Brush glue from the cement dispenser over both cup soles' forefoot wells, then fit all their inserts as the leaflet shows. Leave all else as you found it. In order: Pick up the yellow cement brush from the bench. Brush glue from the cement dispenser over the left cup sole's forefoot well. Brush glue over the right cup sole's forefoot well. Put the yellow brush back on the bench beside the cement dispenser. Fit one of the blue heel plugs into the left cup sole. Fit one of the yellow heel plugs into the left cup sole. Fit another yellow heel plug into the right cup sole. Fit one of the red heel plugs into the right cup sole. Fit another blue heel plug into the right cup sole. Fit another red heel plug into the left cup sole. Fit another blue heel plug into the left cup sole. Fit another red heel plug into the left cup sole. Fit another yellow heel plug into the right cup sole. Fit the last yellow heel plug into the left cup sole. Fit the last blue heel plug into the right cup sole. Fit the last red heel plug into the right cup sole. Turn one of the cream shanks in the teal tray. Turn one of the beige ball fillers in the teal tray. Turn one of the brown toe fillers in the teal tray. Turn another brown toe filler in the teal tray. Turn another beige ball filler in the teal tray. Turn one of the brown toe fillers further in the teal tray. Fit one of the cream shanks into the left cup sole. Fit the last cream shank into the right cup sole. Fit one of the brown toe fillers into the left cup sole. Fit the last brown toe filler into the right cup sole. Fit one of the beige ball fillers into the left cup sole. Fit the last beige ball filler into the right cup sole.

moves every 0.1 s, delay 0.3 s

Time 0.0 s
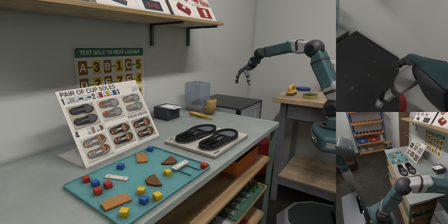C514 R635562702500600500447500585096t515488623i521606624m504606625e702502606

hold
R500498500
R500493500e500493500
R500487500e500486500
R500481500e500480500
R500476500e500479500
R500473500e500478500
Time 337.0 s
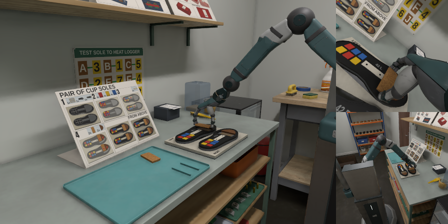C514 R544591544493599491422500562075t515502624i524592625m507591625e626476502

hold
hold
R500502504502500501500
R501504508503499502500
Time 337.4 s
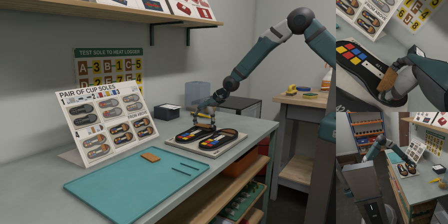C514 R544591544493599491422500562075t515502624i524592625m507591625e626476502

R501506507
R500506503501500501500
R500506501
R501505500t499509501
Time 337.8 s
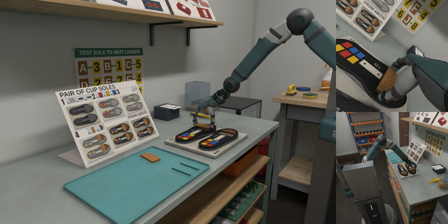C514 R544592546492599494421497561075t515502624i524592625m507591625e626477503

hold
R500501500
R501501501
R502501502
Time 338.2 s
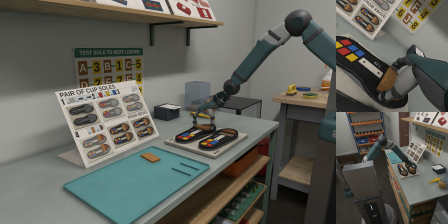C514 R544594546491599494421497562075t515502624i524592625m507591625e625478504

hold
R501500501t500507501m500497500
R500500501500500500500t500502500i500499500m500499500
Rt500499500i500501500m500501500
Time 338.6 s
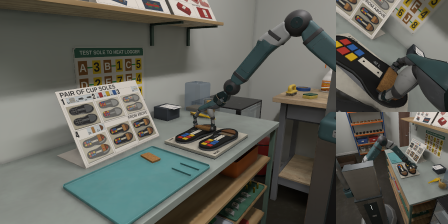C514 R545594547492599494421497562075t515502624i524592625m507591625e625478504

Rt500497500i500503500m500503500
Rt500495500i500505500m500505500
Rt500494500i500506500m500506500
Rt500494500i500504500
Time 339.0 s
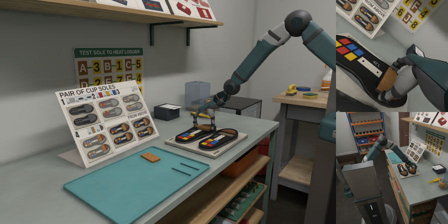C514 R545594547492599494421497562077t515500624i524593625m507592625e625478504

Rt500497500
hold
Ri500499500
R501499500t500500499
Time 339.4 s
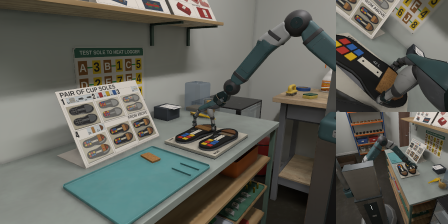C514 R545594547492599494421497562090t515494625i524599625m507598625e625478504

R502493499
R506488498500499498500t500501499
R516489496500496493500t500501500
R524494494500494490500
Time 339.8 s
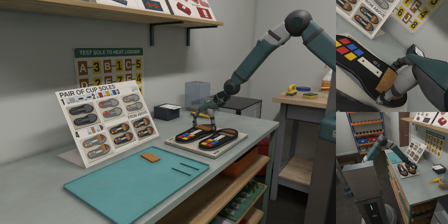C514 R545593547492599495421497562089t515494624i524598625m507599625e625477504

R527498493499494489500
R525500494499494489500
R515504497499496493500
R506508499
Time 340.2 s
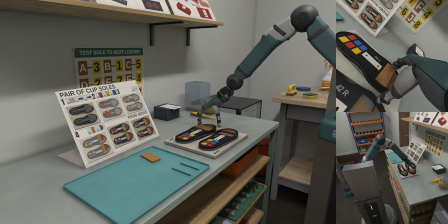C514 R552590545502600494418505557088t515495624i524598625m507599625e629474502

R501507500
hold
hold
R500500500
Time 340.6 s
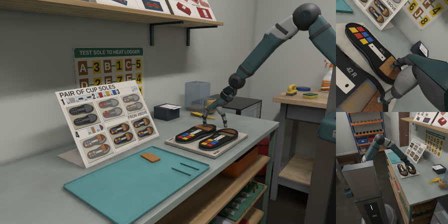C514 R558592544510599494416511553088t515495624i524598625m507599625e631473502

R499494501
R497488503500502501500
R493488508500504505500
R489493513501507507500
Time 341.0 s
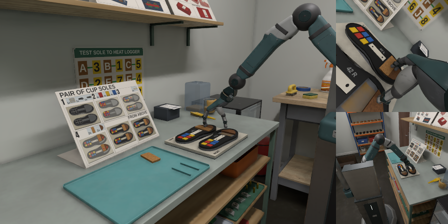C514 R558592544510599494416512553088t515495624i524598625m507599625e631473502

R486496516501508509500
R486497515501507509500
R489497512501506508500
R492498510501505506500
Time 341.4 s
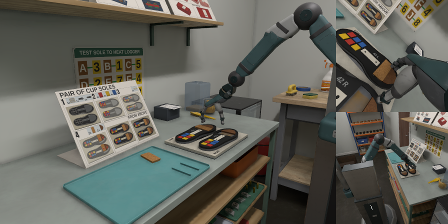C514 R554588547502600494420506559088t515495624i524598625m507599625e632472502

R495499506
R498499502500501501500
hold
hold
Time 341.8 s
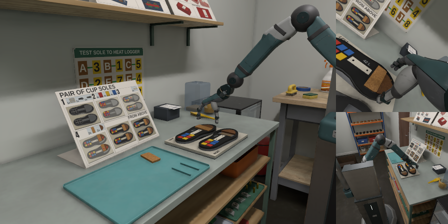C514 R549587553491600495425497566088t515495624i524598625m507599625e630474504

hold
hold
hold
hold
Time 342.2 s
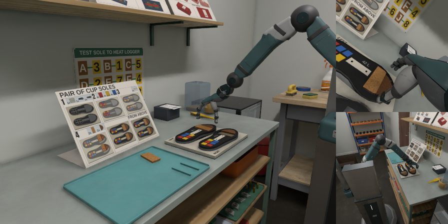C514 R549587552491599495425497566088t515495624i524598625m507599625e630474504

hold
R500501501
hold
hold
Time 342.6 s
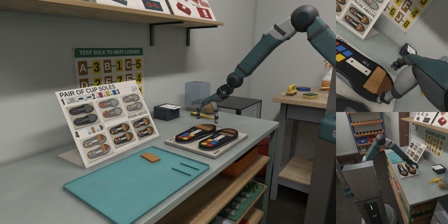C514 R549587552491599495425497566088t515495624i524598625m507599625e630474504

hold
R496503494499499500500m500499500
R491508488499498499500t500501500i500499500
R489512485498498499500
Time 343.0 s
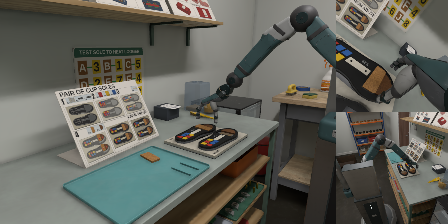C514 R549587553491599495425497566088t515495624i524598625m507599625e630474504

R489513486498498499500
R493513491
R497512496
R502507497
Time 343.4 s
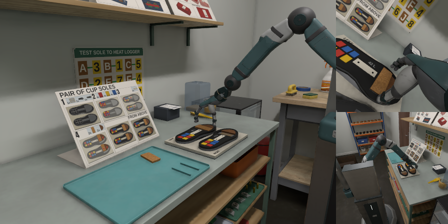C514 R546590548493599493423499564086t516496624i524597625m507598625e627476504

R505502496
Rm499497501
hold
R498501501m499494501
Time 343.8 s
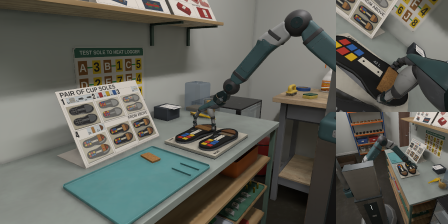C514 R545594546493599492423499563087t516496624i524597625m507601625e625478504

R497500503m499493501
R499495502500500499500
R504489500500499497500m499495500
R515488497500496494500m500499500
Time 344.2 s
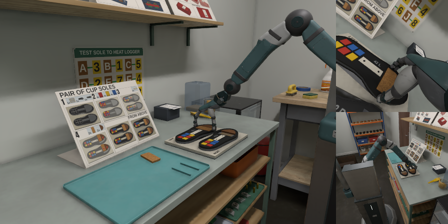C514 R545594546492599492423499563087t516496624i524597625m506599625e625477504

R525493495501493491500m501502499
R529498494501492490500m501503500
R525500495501493491500
R516504497500496494500
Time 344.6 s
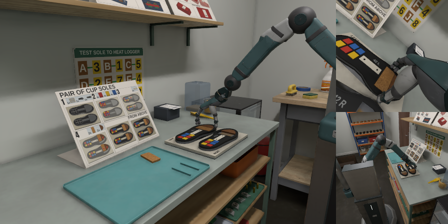C514 R549590546499600492420504560084t516496624i524597625m506594626e627475503

R506507499
R501506501
hold
R500501500
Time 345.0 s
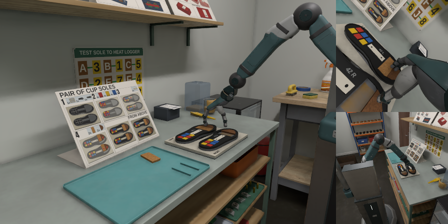C514 R559591544510599494416511554086t516496624i524597625m507597625e631472502

R500500500
R499494501
R497488502500502501500m499501500
R492488507500505504500
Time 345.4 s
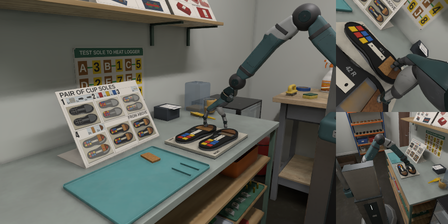C514 R559592544510599494416511554085t516496624i524597625m507597625e631473502

R488493512500507507500
R486496514499508508500
R486497514499509508500m501500500
R488497512499507507500
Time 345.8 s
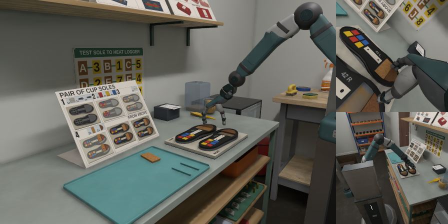C514 R556588546506600493419509557086t516496624i524597625m506598625e632472502

R491498509500505505500
R495499505500503503500
hold
hold
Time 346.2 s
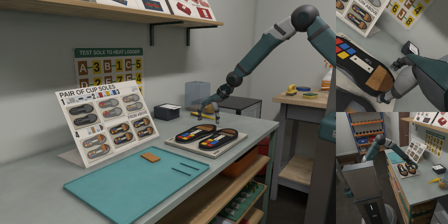C514 R550587551495600492425501566086t516496624i524597625m507598625e630474504

hold
hold
hold
hold
